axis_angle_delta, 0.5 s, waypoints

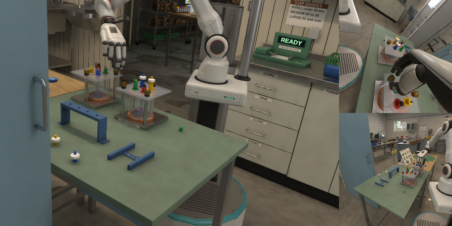R 224 -453 187, 1 -1 -100, 76 65 0, 31, tips 21 40 176, 34 92 178, 9 92 178, -14 57 94, -31 56 85. Base. Camera 1745 91 611, -92 -16 -37, -21 97 11

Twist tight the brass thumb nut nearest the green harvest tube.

position: -0.1 0.0 -1.8; rotation: 0.23 0.59 -0.78 0.7; thumb: 0.0 0.0 0.0; index: 0.0 0.0 0.0; middle: 0.0 0.1 0.0; ring: 0.0 0.0 0.0; little: 0.0 0.0 -0.1
base: 0.0 0.0 0.0
